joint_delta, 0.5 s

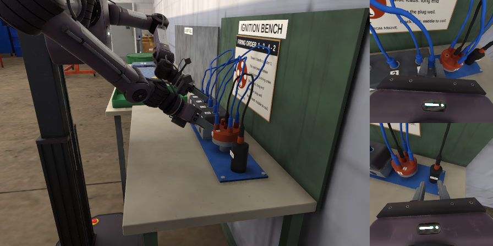R joints 70 94 -120 128 15 -26 -118, 445 -308 181, 79 14 -60, 29 -94 16, 32. L joints 81 26 -119 112 -6 -65 -64, 509 -28 195, 80 -26 -53, -29 -96 3, 15. Torso joints 885. Base. Camera 251 -1031 487, 16 92 -37, 99 -17 0

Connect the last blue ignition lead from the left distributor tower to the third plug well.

R501555539466427540514500 L512329438349596498488485 B500500500
